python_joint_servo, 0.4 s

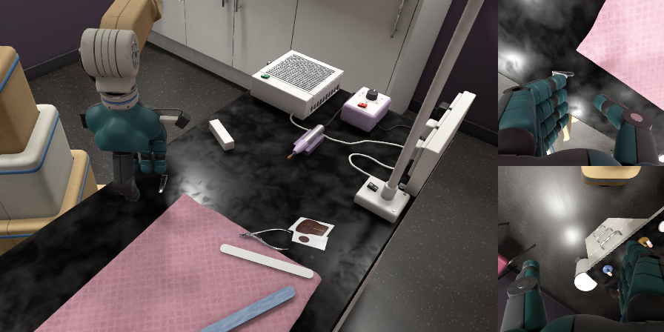R joints 51 13 53 15 -102 -83, 661 -241 967, 0 0 -100, 0 100 0, 156, tips 0 -96 181, 43 93 184, 14 93 184, -14 93 184, -43 93 184. L joints -10 30 107 -150 95 -1, 324 404 816, 1 0 -100, 99 -12 1, 50, tips 0 39 180, 43 -38 184, 14 -38 184, -14 -38 184, -43 -38 184. Torso joints 642. Camera 896 525 1389, -71 13 -69, 13 99 6
right.servo_j([0.895, 0.223, 0.917, 0.255, -1.783, -1.455])
right.gripper.move(0.156)
right.move_thumb(0.000, -0.096, 0.181)
right.move_index(0.043, 0.093, 0.184)
right.move_middle(0.014, 0.093, 0.184)
right.move_ring(-0.014, 0.093, 0.184)
right.move_little(-0.043, 0.093, 0.184)
left.servo_j([-0.171, 0.528, 1.875, -2.617, 1.650, -0.017])
left.gripper.move(0.050)
left.move_thumb(0.000, 0.039, 0.180)
left.move_index(0.043, -0.038, 0.184)
left.move_middle(0.014, -0.038, 0.184)
left.move_ring(-0.014, -0.038, 0.184)
left.move_little(-0.043, -0.038, 0.184)
torso.move(0.642)

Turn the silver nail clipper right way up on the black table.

left.servo_j([-0.161, 0.641, 2.008, -2.496, 1.748, 0.094])
left.gripper.move(0.070)
left.move_thumb(0.000, 0.049, 0.180)
left.move_index(0.043, -0.047, 0.184)
left.move_middle(0.014, -0.046, 0.184)
left.move_ring(-0.014, -0.046, 0.184)
left.move_little(-0.043, -0.046, 0.184)
